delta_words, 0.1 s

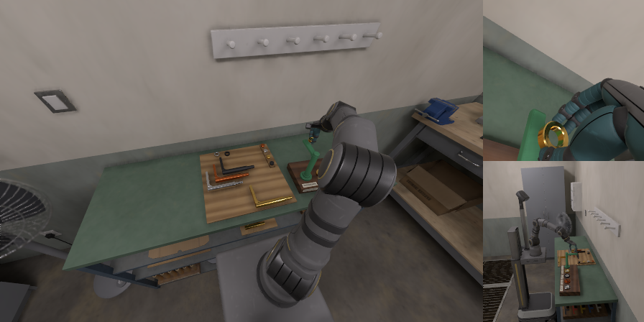R 313 455 554, -2 100 1, 20 -1 98, 25, tips 12 19 104, 18 57 105, 3 56 105. Base. Camera 688, 0 73 68, 100 0 0

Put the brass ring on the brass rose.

R right 52 down 34 near 28 ccw 1 tipright 1 close 15t501516496i499489497m500495498 B500500500
